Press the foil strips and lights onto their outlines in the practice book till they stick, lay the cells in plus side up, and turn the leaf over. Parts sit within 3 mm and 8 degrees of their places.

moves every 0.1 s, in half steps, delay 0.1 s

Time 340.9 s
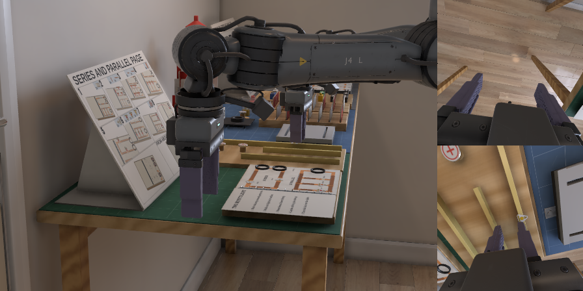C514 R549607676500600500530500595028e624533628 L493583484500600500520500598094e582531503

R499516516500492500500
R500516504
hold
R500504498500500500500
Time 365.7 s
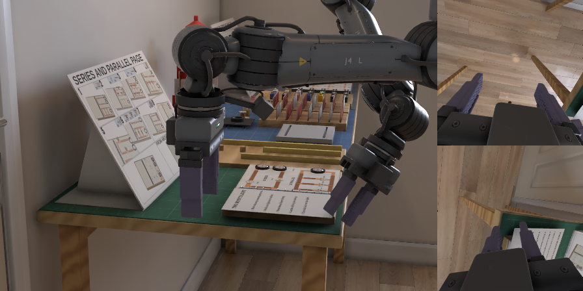C514 R554611546446583485420444478034e568514627 L493583484500600500520500598094e581531503

R498500500
R490502498
R482504495
R480502493
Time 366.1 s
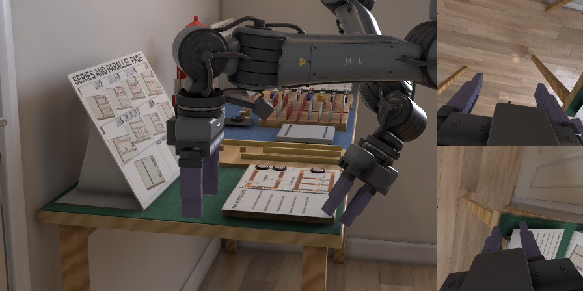C514 R552612546446583485420444477034e568514627 L493583484500600500520500598094e581531503

R480500493
R484500495
R490498498498502498500
R494486504488516498500
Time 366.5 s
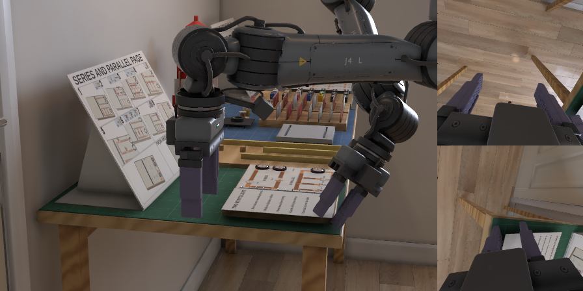C514 R549612544446583485420444478034e568514626 L493583484500600500520500598094e581531503

R496472510478532497500
R495464516470546495500
R495460520464554493500
R499458526458562492500
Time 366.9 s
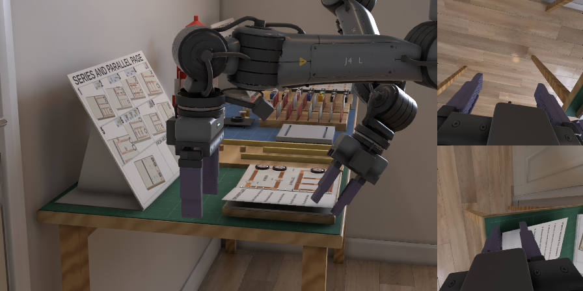C514 R548605547445582485416446511034e570515632 L493583484500600500520500598094e581531503

R505456530454568492500e512502545
R515454535452568492500e508498542
R517454537450568494500
R518456543452566494500
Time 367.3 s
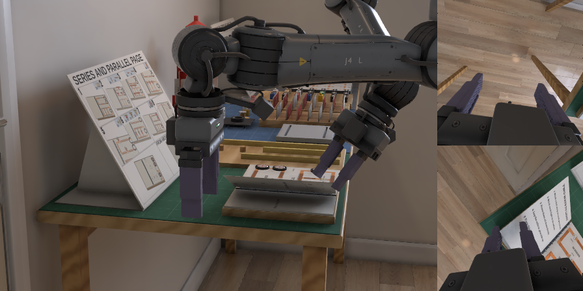C514 R549595554443580485434466567034e573516643 L493583484500600500520500598094e581531503

R518456547456560494500
R516462555460554496500
R516468559462550498500
R514478563466544499500e497490520
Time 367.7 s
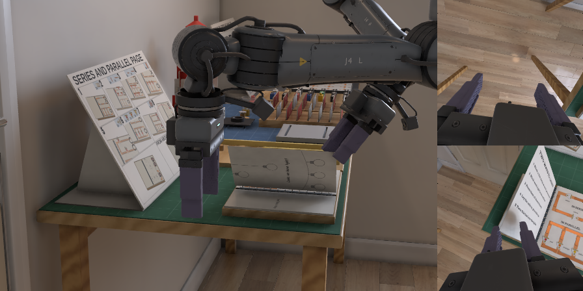C514 R554586565439578484470496595034e573513650 L493583484500600500520500598094e581531503

R514486561470540499500e529510529
R514494559472538499500e556522540
R512498555472536499500e572524551
R508504550474534499500e580520555
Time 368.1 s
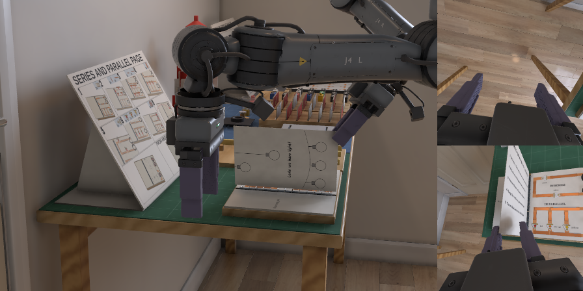C514 R557583577436575485501520598034e578514658 L493583484500600500520500598094e581531503

R508510546474532497500e582512553
R508518548476530497500e574500555
R508526556476530497500e554490552
R508538560476530495500
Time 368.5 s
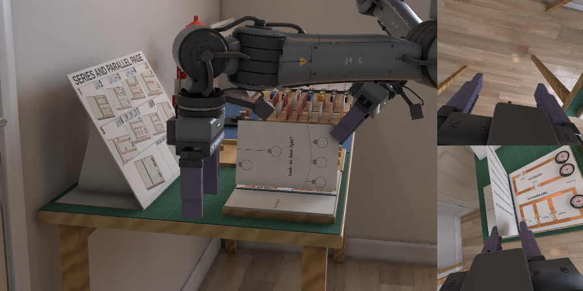C514 R559584588434574486525539589035e595516670 L493583484500600500520500598094e581531503

R506548554476530493500
R502550542476528493500
R509542536476528495500
R509540532476530495500e518496511
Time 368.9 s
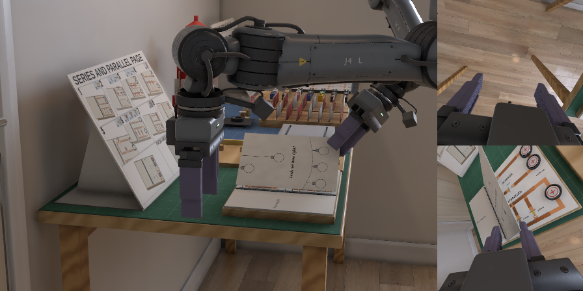C514 R561594600434574487545552572034e604513678 L493583484500600500520500598094e581531503

R507538524474530493500
R503534518474530495500
R503530514476528495500
R504528508478526495500
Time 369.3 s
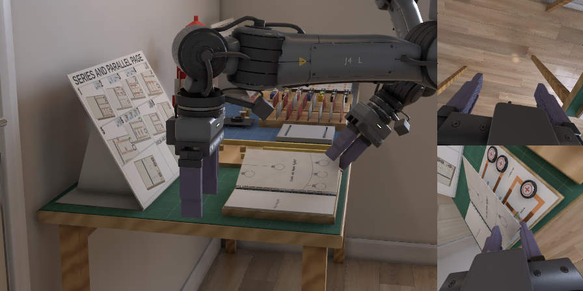C514 R562602605434574488561562549034e608513680 L493583484500600500520500598094e581531503

R500522508480522497500
R502514504488514498500
R506504502
R514500501
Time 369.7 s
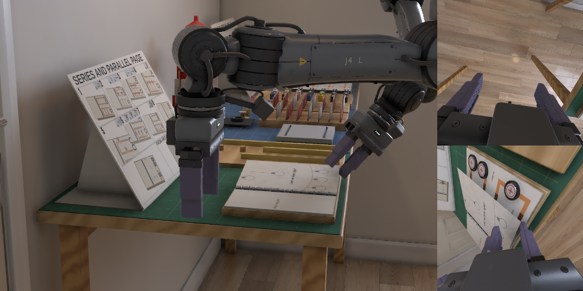C514 R562606606434574489569565532034e611514679 L493583484500600500520500598094e581531503

R520500503e504500502
R524500505e504500502
R524500505e508500502
R516500503
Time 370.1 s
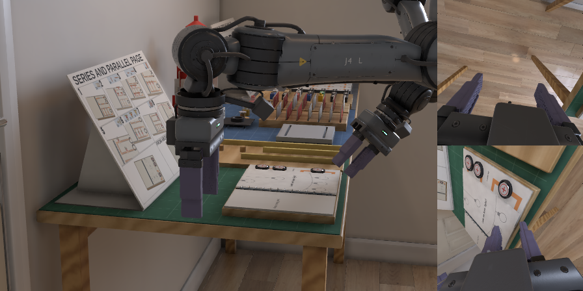C514 R567606607434575489569565532034e612514679 L493583484500600500520500598094e581531503

hold
hold
R508490502500500500536
R518476505
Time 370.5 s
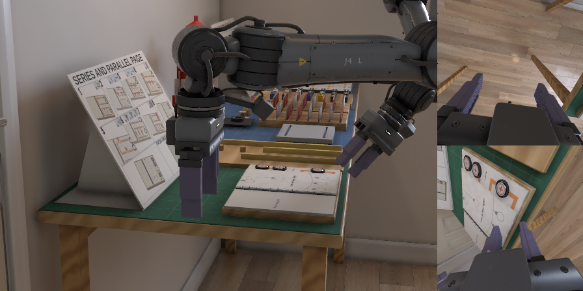C514 R568606607434574489568565532034e613514679 L493583484500600500520500598094e581531503

R532460507
R542444508
R548438510e525482521
R548438510e537482519
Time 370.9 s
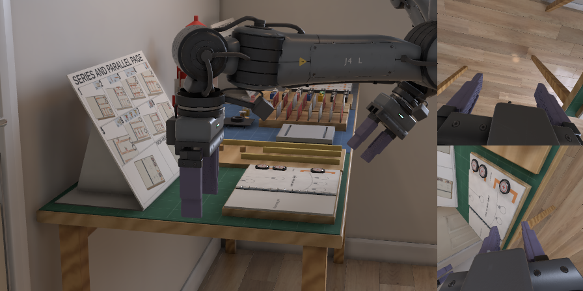C514 R576596609435575489569565532048e618512683 L493583484500600500520500598094e581531503

R544440508e557482518
R540446508e563482515
R528460505e550484510
R516476505e532490505
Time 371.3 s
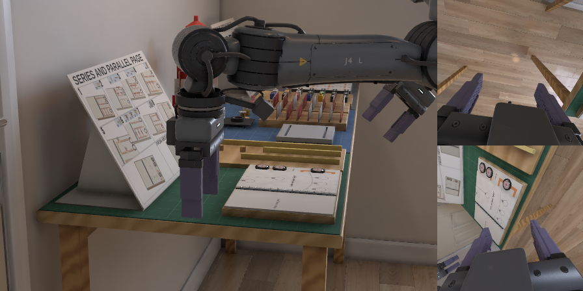C514 R586583611435575489569565532070e628507688 L493583484500600500520500598094e581531503

R506490500
R502498500
hold
R500500500
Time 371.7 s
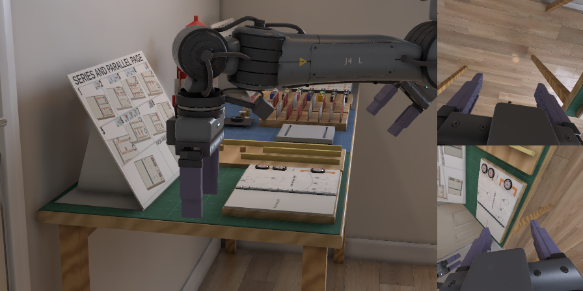C514 R587581611434575489569565532070e632506688 L493583484500600500520500598094e581531503

hold
hold
hold
hold
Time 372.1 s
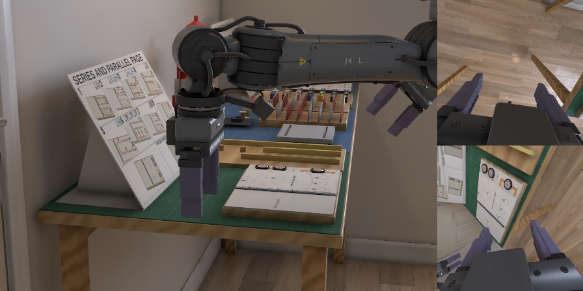C514 R587581611434575489569565532070e632506688 L493583484500600500520500598094e581531503

hold
hold
hold
hold
